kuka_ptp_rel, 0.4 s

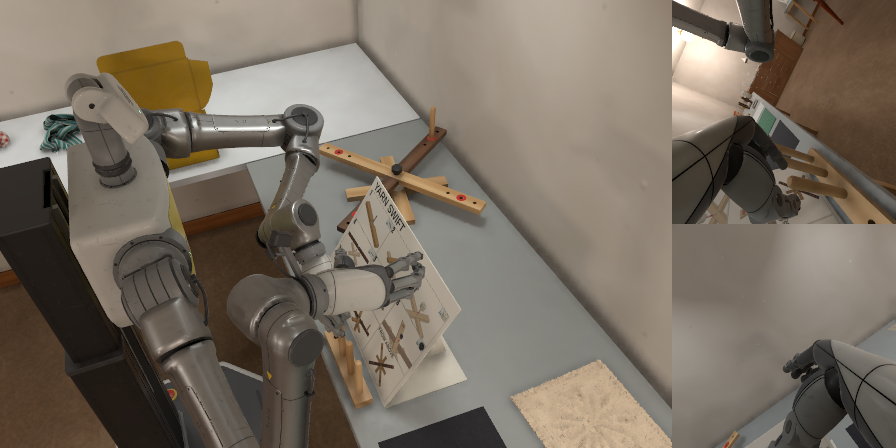R joints 12 62 55 130 -95 91 -93, 422 -370 456, 53 73 -43, 81 -59 0, 104, tips 9 -10 133, 25 112 135, 7 113 135, -11 113 131. L joints 77 18 -86 125 32 -53 25, 388 -235 137, 36 -22 -91, 27 96 -12, 21, tips 14 -25 134, 16 -77 135, 7 -47 80, -11 -43 71. Torso joints 691. Base. Camera 183 -953 1125, 21 70 -69, 94 -34 -6

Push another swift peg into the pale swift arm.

L: PTP_REL {A1 -1.44, A2 -0.34, A3 -0.95, A4 -0.68, A5 -1.56, A6 0.35, A7 -0.33}
L: GRIP(10.2)
L: SET_thumb({thumb_x 0.9, thumb_y -4.3, thumb_z 0.0})
L: SET_index({index_x 0.2, index_y 5.0, index_z 0.1})
